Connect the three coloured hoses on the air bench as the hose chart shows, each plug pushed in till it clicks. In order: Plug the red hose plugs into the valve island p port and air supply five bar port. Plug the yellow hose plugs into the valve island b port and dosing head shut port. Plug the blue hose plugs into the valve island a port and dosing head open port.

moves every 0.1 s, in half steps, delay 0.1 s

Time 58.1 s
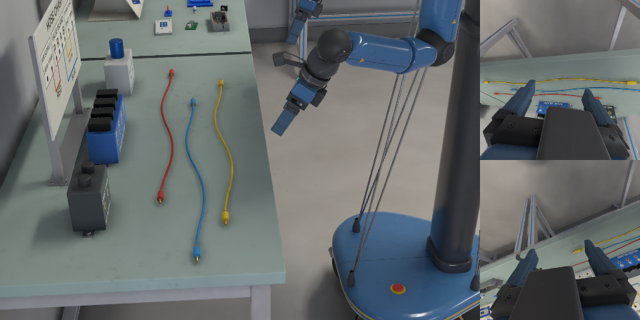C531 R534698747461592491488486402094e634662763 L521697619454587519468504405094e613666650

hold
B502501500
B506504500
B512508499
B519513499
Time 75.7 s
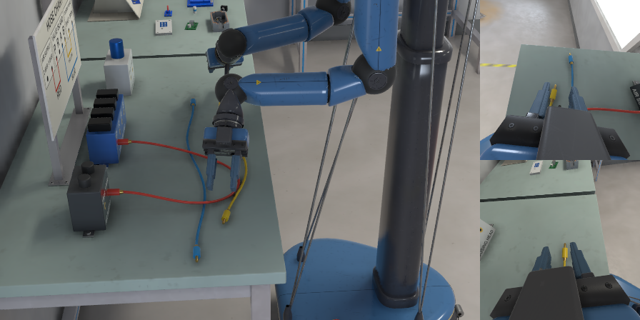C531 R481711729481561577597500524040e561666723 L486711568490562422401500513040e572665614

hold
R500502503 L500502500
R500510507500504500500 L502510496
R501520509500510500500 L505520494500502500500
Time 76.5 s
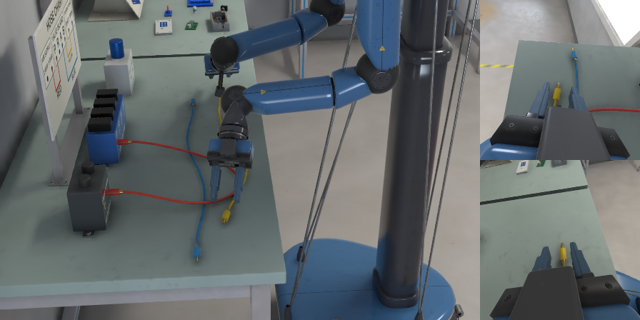C531 R481719732492561579599500510040e556666720 L488719566487562422401500517040e574665614

R501528502 L500528500
R500514500 L500514500
hold
R500500500
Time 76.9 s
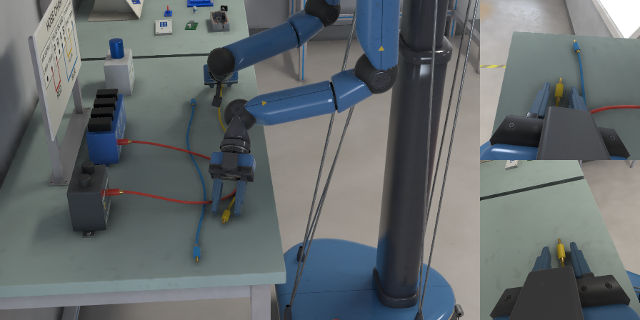C531 R481725733495562579600500507040e554665719 L488725566485561422402500519040e573665614

R500500500500500500460 L500500500500500500460
hold
hold
hold
hold
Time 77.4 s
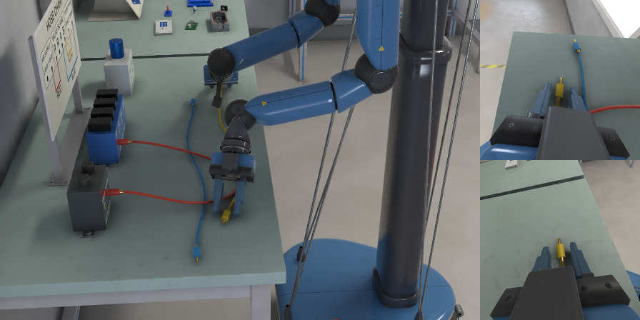C531 R481725733494562579600500507035e554665719 L489725566485561422402500519028e573665614

hold
hold
hold
hold
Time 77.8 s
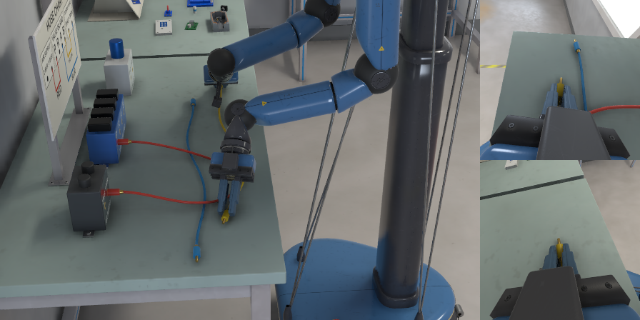C531 R481725733494562579600500507013e554665719 L488725566485561422402500519013e573665614

hold
R506490501 L507492500
R513478501 L516478501
R526460501500494500500 L527460503
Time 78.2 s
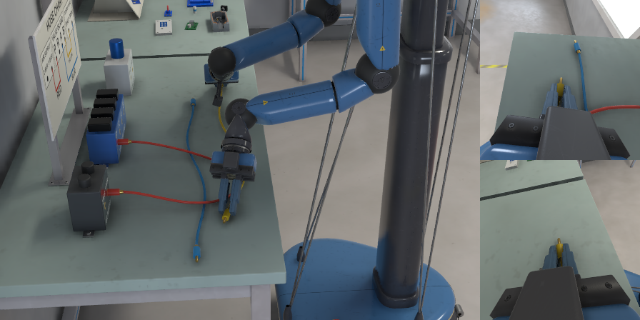C531 R482725733494562579600500507013e554665719 L489725566485561422402500519013e574665614

R536442501502488499500 L538442504
R543422501503482500500 L546420506
R538406502503478500500 L541406512496500501500
R495412504506482501500 L496412525
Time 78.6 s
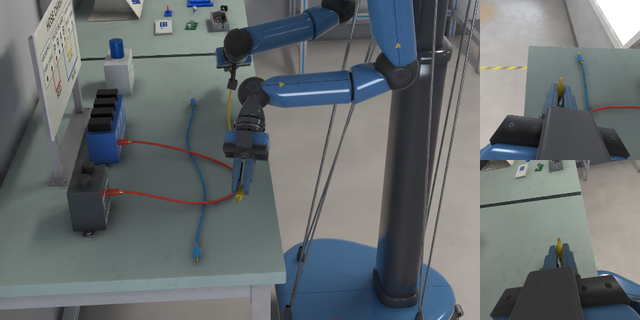C531 R490710733486561578598500518013e565665725 L498709567485562423402500519013e584663615

R444430501506488501500 L443430537494506499500
R406458497504478499500 L404458545497520500500
R390480496503464500500 L388480550497534500500
R397492498501454502500 L394492558498542501500
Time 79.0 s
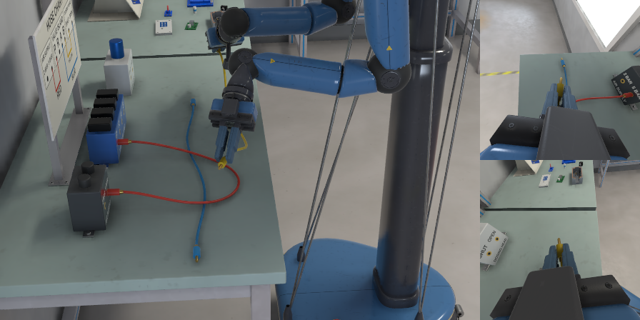C531 R477697733473559576594499534013e565665725 L485696576477559423404500529013e579664613

R412494498500450500500 L407496566501548502500
R420496496498450501500 L416496579503548500500
R422500498498450501500 L417498590502548499500
R424504498498452501500 L422504599502546499500
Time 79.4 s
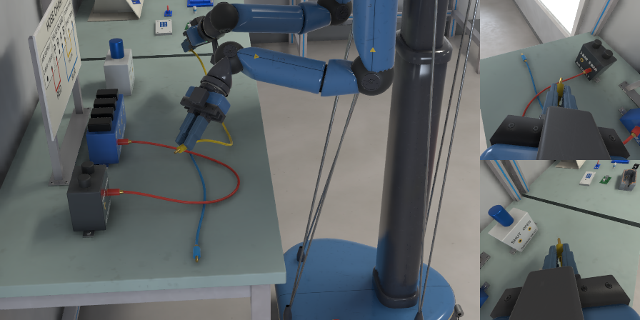C531 R457696732448559562576499565013e562666723 L464695591452559435420500560013e571665613

R430506496498454501500 L426508606503542500500
R442506498499458498500 L435508612503540500500
R453508500499460498500 L446508616502540499500
R461508501497460500500 L456508619502538499500
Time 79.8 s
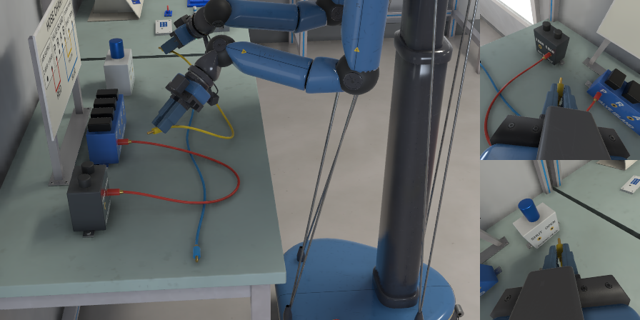C531 R443697732433560544554499584013e561666722 L450697612436560451439500580013e563666615

R468508501497462500500 L460508621502536499500
R471508501500462500500 L464510623502538499500
R471512501500460500500 L466512624502538499500
R474516502499462498500 L468516620502538499500
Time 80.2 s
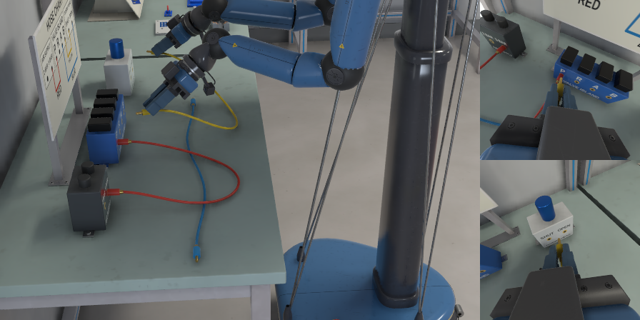C531 R435699733424561522527500596013e560666722 L440698638426560471464501593013e555665619

R478518501500464500500 L472522614502536499500
R483522500500470500500 L479526600502530499500
R487524502500478500500 L485526578502522499500
R491522501502488499500 L490524547502512499500
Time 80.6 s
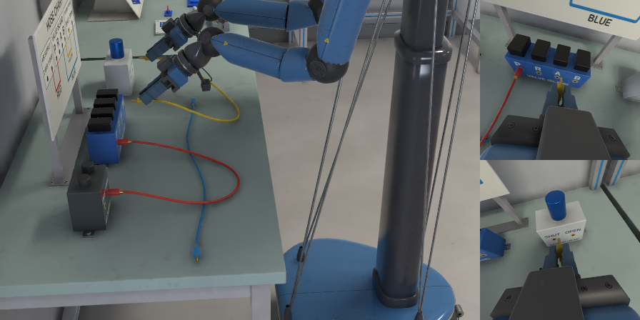C531 R430704733421561499499500600013e556666722 L433704665421561492491500600013e547663625

R496518498502494499500 L494520522502506499500
R499510498 L498512507
hold
L502500499
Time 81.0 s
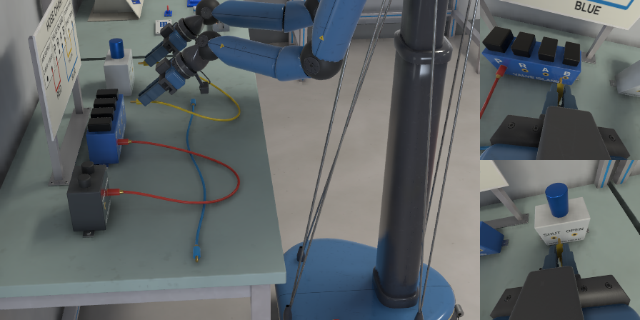C531 R429707733421561496495499600013e554665722 L432707670421561496495500600013e544662628

hold
R500500500
R498504497 L497504502
R495510494 L496512505
R494518492 L494518509
